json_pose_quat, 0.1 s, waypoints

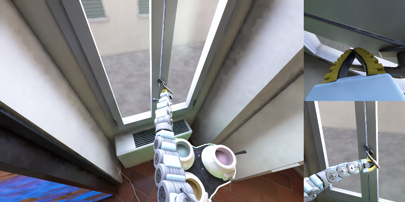R 911 -342 1175, 85 -45 -28, 45 32 83, 0. Base. Camera 294 -23 1832, 63 -20 -75, -30 -95 0
{"arm": {"position": [0.911, -0.342, 1.175], "rotation": [0.576, 0.558, 0.573, 0.166], "gripper": 0.000}, "base": [0.000, 0.000, 0.000]}

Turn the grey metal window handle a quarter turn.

{"arm": {"position": [0.913, -0.365, 1.188], "rotation": [0.608, 0.508, 0.597, 0.125]}, "base": [0.001, 0.000, 0.000]}
